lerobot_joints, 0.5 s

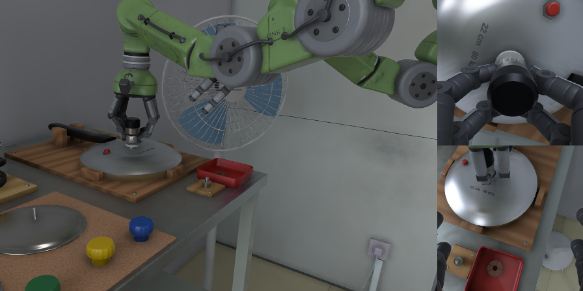R joints -29 -44 67 98 145 97 -112, 464 -17 163, 60 22 -77, 35 -94 0, 126, tips 18 -74 146, 18 74 146, -18 74 146, -18 -74 146. L joints -15 25 29 50 131 132 -12, 600 63 64, 0 0 -100, 93 37 0, 19, tips 18 18 145, 18 -17 145, -18 -5 140, -18 5 141. Torso joints 759. Base. Camera 38 738 321, 44 -85 -30, -88 -48 8
{"right_j1.pos": -28.7, "right_j2.pos": -44.4, "right_j3.pos": 67.2, "right_j4.pos": 98.0, "right_j5.pos": 144.8, "right_j6.pos": 97.4, "right_j7.pos": -112.4, "right_grip.pos": 100, "right_thumb_x.pos": 18.4, "right_thumb_y.pos": -74.1, "right_thumb_z.pos": 146.5, "right_index_x.pos": 18.4, "right_index_y.pos": 73.7, "right_index_z.pos": 146.4, "right_middle_x.pos": -18.4, "right_middle_y.pos": 74.0, "right_middle_z.pos": 146.3, "right_ring_x.pos": -18.4, "right_ring_y.pos": -74.0, "right_ring_z.pos": 146.3, "left_j1.pos": -14.6, "left_j2.pos": 25.4, "left_j3.pos": 29.3, "left_j4.pos": 50.3, "left_j5.pos": 131.4, "left_j6.pos": 132.3, "left_j7.pos": -12.4, "left_grip.pos": 15, "left_thumb_x.pos": 18.5, "left_thumb_y.pos": 17.9, "left_thumb_z.pos": 145.4, "left_index_x.pos": 18.4, "left_index_y.pos": -17.1, "left_index_z.pos": 145.0, "left_middle_x.pos": -18.4, "left_middle_y.pos": -4.6, "left_middle_z.pos": 140.4, "left_ring_x.pos": -18.4, "left_ring_y.pos": 4.7, "left_ring_z.pos": 140.6, "t1.pos": 758.7, "forward.pos": 0.0, "left.pos": 0.0, "turn_left.pos": 0.0}

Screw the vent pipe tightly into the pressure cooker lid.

{"right_j1.pos": -28.7, "right_j2.pos": -44.4, "right_j3.pos": 67.2, "right_j4.pos": 97.9, "right_j5.pos": 144.8, "right_j6.pos": 97.4, "right_j7.pos": -112.3, "right_grip.pos": 100, "right_thumb_x.pos": 18.4, "right_thumb_y.pos": -73.8, "right_thumb_z.pos": 145.8, "right_index_x.pos": 18.4, "right_index_y.pos": 74.1, "right_index_z.pos": 146.3, "right_middle_x.pos": -18.4, "right_middle_y.pos": 74.3, "right_middle_z.pos": 146.2, "right_ring_x.pos": -18.4, "right_ring_y.pos": -73.8, "right_ring_z.pos": 146.4, "left_j1.pos": -14.6, "left_j2.pos": 17.1, "left_j3.pos": 41.7, "left_j4.pos": 45.8, "left_j5.pos": 132.0, "left_j6.pos": 131.6, "left_j7.pos": -75.2, "left_grip.pos": 3, "left_thumb_x.pos": 18.5, "left_thumb_y.pos": -14.3, "left_thumb_z.pos": 128.3, "left_index_x.pos": 16.4, "left_index_y.pos": 27.8, "left_index_z.pos": 115.0, "left_middle_x.pos": -18.4, "left_middle_y.pos": 24.4, "left_middle_z.pos": 119.9, "left_ring_x.pos": -18.4, "left_ring_y.pos": -24.8, "left_ring_z.pos": 120.1, "t1.pos": 758.8, "forward.pos": 0.1, "left.pos": -0.1, "turn_left.pos": 0.0}
